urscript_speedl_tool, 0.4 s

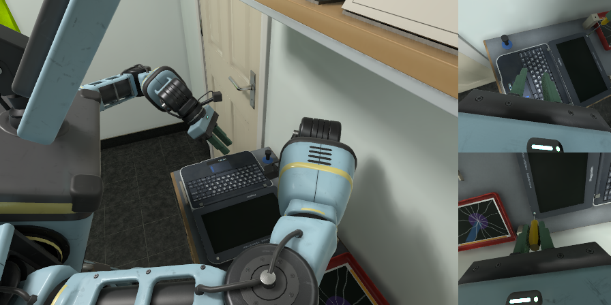R 154 524 412, 0 100 1, -34 -1 94, 19. L -27 517 642, 63 77 -12, -19 0 -98, 31. Base. Camera 663, -2 65 76, 100 3 0

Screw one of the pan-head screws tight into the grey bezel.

speedl(in_tool([0.000, 0.000, 0.009, 0.00, 0.00, -0.01]), a=5) # right
rq_move(255) # right
speedl(in_tool([0.000, 0.000, 0.000, 0.00, 0.00, 0.00]), a=5) # left
rq_move(183) # left
set_base([0.000, 0.000, 0.000])
